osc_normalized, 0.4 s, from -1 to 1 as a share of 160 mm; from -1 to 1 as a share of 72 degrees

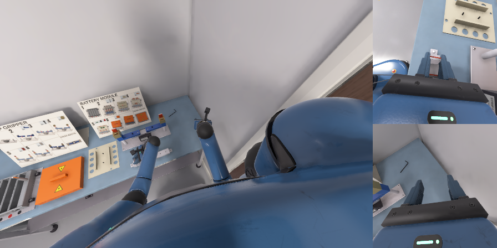R 472 -299 241, 66 -33 -67, -45 -89 0, 60. L 469 178 59, 2 72 -70, 100 -3 0, 25. Base. Camera 95 -29 887, 51 -22 -83, -41 -91 0

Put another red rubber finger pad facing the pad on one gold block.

[0.000, 0.000, 0.000, 0.000, 0.000, 0.000, -0.27, 0.216, -0.295, 0.404, 0.000, -0.002, -0.311, 0.99, 0.000, 0.000, 0.000]
